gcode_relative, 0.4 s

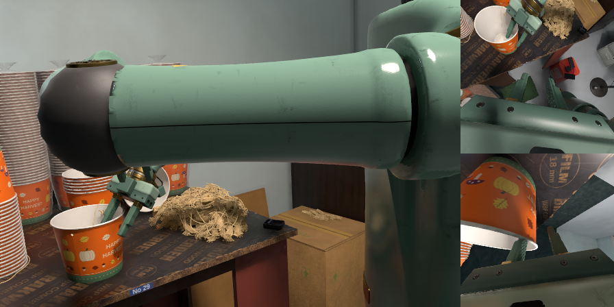R 680 -276 121, 35 56 -75, -94 24 -25, 41. L 542 -116 288, 9 -59 -80, -99 -14 -1, 38. Camera 230 590 467, 18 -96 -20, -98 -18 -6

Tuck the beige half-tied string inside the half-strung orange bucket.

T1 G91 G1 X-16.3 Y-25.6 Z34.6
T2 G91 G1 X0.0 Y0.0 Z0.0 A0.0 B0.0 C0.0 S38.6
